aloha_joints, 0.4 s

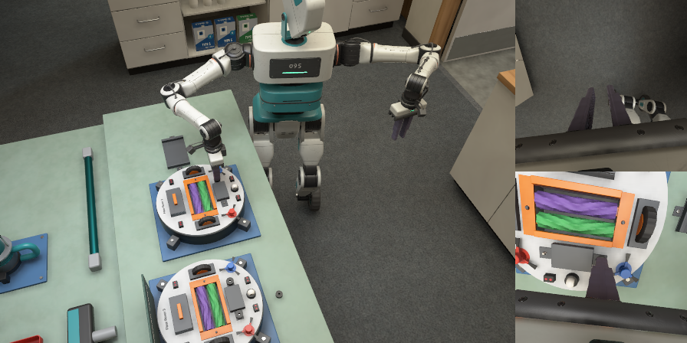R joints 74 56 -67 95 -98 100 -68, 484 -327 116, 0 0 -100, -97 -24 0, 0. L joints 112 78 -96 110 100 -103 52, 383 399 208, 0 0 -100, 32 -95 0, 25. Torso joints 364. Base. Camera 1573 -201 1440, -64 2 -77, 4 100 -1
[1.950, 1.367, -1.675, 1.926, 1.739, -1.795, 0.904, 0.20, 1.288, 0.975, -1.162, 1.654, -1.713, 1.751, -1.183, 0.00, 0.364, 0.000, 0.000, 0.000]

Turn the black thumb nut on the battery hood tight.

[1.949, 1.364, -1.675, 1.924, 1.739, -1.796, 0.905, 0.20, 1.261, 0.965, -1.146, 1.646, -1.733, 1.753, -0.678, 0.00, 0.363, 0.000, 0.000, 0.001]
